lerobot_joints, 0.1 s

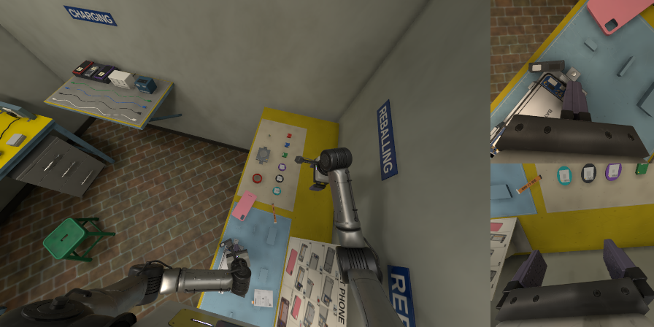R joints 28 16 -20 90 25 -110 109, 537 -224 1140, 1 1 -100, 100 3 1, 94. L joints -1 16 -79 92 -32 -87 -70, 188 48 910, 52 25 -82, 44 -90 0, 0. Torso joints 671. Base. Camera 221 14 1799, 43 10 -90, 22 -98 0
{"right_j1.pos": 28.1, "right_j2.pos": 15.6, "right_j3.pos": -20.1, "right_j4.pos": 90.0, "right_j5.pos": 24.8, "right_j6.pos": -110.4, "right_j7.pos": 109.2, "right_grip.pos": 100, "left_j1.pos": -0.9, "left_j2.pos": 15.8, "left_j3.pos": -79.4, "left_j4.pos": 91.7, "left_j5.pos": -31.6, "left_j6.pos": -87.3, "left_j7.pos": -69.6, "left_grip.pos": 0, "t1.pos": 670.7, "forward.pos": 0.0, "left.pos": 0.0, "turn_left.pos": 0.0}

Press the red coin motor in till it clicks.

{"right_j1.pos": 28.2, "right_j2.pos": 15.6, "right_j3.pos": -20.1, "right_j4.pos": 90.0, "right_j5.pos": 24.8, "right_j6.pos": -110.4, "right_j7.pos": 109.2, "right_grip.pos": 100, "left_j1.pos": -0.7, "left_j2.pos": 15.5, "left_j3.pos": -79.3, "left_j4.pos": 90.1, "left_j5.pos": -31.5, "left_j6.pos": -86.1, "left_j7.pos": -69.0, "left_grip.pos": 1, "t1.pos": 670.5, "forward.pos": -0.1, "left.pos": 0.0, "turn_left.pos": 0.0}
